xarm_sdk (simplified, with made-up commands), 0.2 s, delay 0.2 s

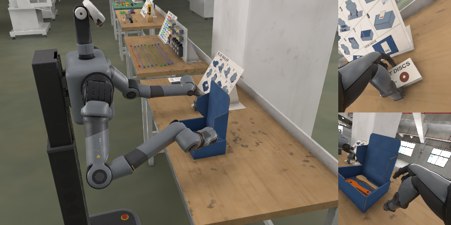R 507 -223 146, 27 49 -83, 88 23 42, 52, tips 17 -1 124, 28 93 125, 6 44 75, -13 40 67. L 717 343 15, 1 -1 -100, -93 -37 -1, 45, tips 17 -2 122, 27 -84 118, 6 -44 75, -13 -40 67. Base. Camera 18 -1294 907, 25 85 -46, 96 -29 -1
right.set_servo_cartesian([507.4, -222.7, 145.9, 153.1, -21.6, 115.4])
right.set_gripper_position(464)
right.move_thumb(16.9, -0.6, 123.8)
right.move_index(27.8, 93.1, 125.2)
right.move_middle(5.6, 43.6, 74.7)
right.move_ring(-13.1, 40.3, 66.8)
left.set_servo_cartesian([716.7, 343.4, 14.5, -179.4, -0.6, -68.2])
left.set_gripper_position(400)
left.move_thumb(16.9, -2.3, 121.7)
left.move_index(27.2, -84.2, 117.9)
left.move_middle(5.6, -43.9, 74.8)
left.move_ring(-13.1, -40.3, 66.7)
base.move(0.0, 0.0, 0.0)

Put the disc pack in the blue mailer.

right.set_servo_cartesian([508.3, -222.3, 145.5, 153.2, -21.6, 115.3])
right.set_gripper_position(468)
right.move_thumb(17.0, -0.5, 123.8)
right.move_index(28.1, 93.5, 124.8)
right.move_middle(5.6, 43.6, 74.1)
right.move_ring(-13.2, 40.3, 66.9)
left.set_servo_cartesian([717.5, 344.3, 11.4, -179.0, -0.5, -68.1])
left.set_gripper_position(225)
left.move_thumb(17.3, -13.9, 120.1)
left.move_index(26.2, -75.7, 115.5)
left.move_middle(5.6, -43.9, 72.8)
left.move_ring(-13.1, -40.2, 64.7)
base.move(0.1, 0.0, 0.0)
